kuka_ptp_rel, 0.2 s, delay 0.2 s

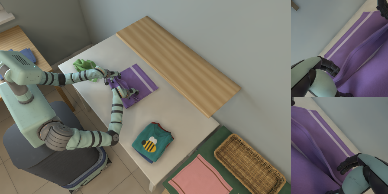R joints 46 25 -38 90 38 -89 77, 585 -106 26, 7 0 -100, 100 -2 7, 49, tips 13 10 105, 18 72 105, 4 72 105. L joints 40 13 -27 89 30 -92 65, 578 85 26, 7 -1 -100, -100 1 -7, 43, tips 13 -12 104, 17 -67 105, 4 -68 105. Torso joints 230. Base. Camera 170 -743 1276, 33 39 -86, 77 -64 0

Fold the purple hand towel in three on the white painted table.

R: GRIP(50.2)
R: SET_thumb({thumb_x 0.1, thumb_y -3.4, thumb_z 0.1})
R: SET_index({index_x 0.0, index_y 1.3, index_z 0.1})
R: SET_middle({middle_x 0.0, middle_y 1.0, middle_z 0.6})
L: GRIP(43.9)
